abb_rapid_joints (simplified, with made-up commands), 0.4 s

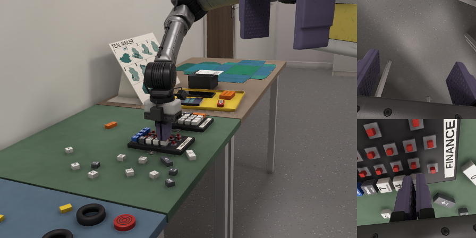R joints 69 73 -109 118 63 -59 9, 348 -382 810, 0 0 -100, -70 71 0, 5. L joints 102 51 -85 125 105 -97 76, 402 200 1155, 0 0 -100, 0 -100 0, 94. Torso joints 363. Camera 677 563 1207, -35 -88 -33, -92 38 -4
T_ROB_R: MoveAbsJ [68.8,73.2,-109.2,118.0,63.0,-59.3,9.1], v10, fine, tool0;
T_ROB_R: g_MoveTo 4.7;
T_ROB_L: MoveAbsJ [102.2,50.7,-84.8,125.4,104.9,-97.3,76.0], v10, fine, tool0;
T_ROB_L: g_MoveTo 94.0;
Set_torso [362.6];

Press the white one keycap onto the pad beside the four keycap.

T_ROB_R: MoveAbsJ [67.3,72.2,-109.6,117.0,61.8,-57.9,9.9], v30, fine, tool0;
T_ROB_R: g_MoveTo 7.4;
T_ROB_L: MoveAbsJ [102.2,50.8,-84.9,125.5,104.9,-97.3,76.0], v10, fine, tool0;
